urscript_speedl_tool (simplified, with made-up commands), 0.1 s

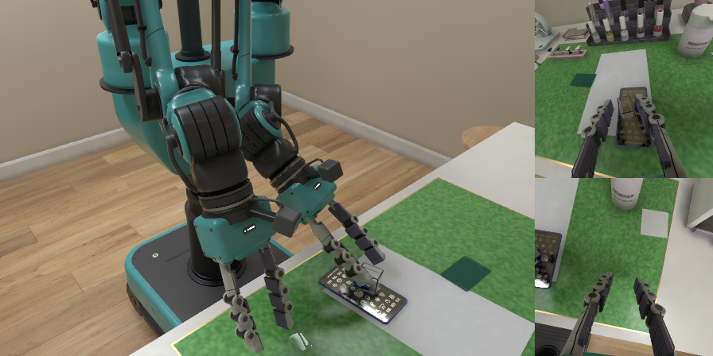R -2 454 381, 26 92 -29, -73 0 -68, 40. L 147 464 506, 65 64 -41, -53 0 -85, 42. Camera 513, 0 53 85, 100 0 0

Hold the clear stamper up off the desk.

right: speedl(in_tool([0.000, 0.000, 0.000, 0.00, 0.00, 0.00]), a=5)
right: rq_move(166)
left: speedl(in_tool([0.000, 0.000, 0.000, 0.00, 0.00, 0.00]), a=5)
left: rq_move(162)
